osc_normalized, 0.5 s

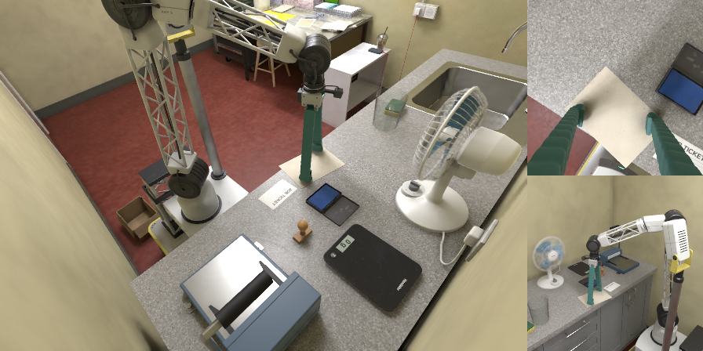R 487 332 20, 0 0 -100, 44 -90 0, 147. Camera 996 -294 781, -56 42 -72, 68 73 -9

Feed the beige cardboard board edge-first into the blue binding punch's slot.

[-0.110, 0.050, -0.005, 0.003, -0.005, -0.562, -0.56]
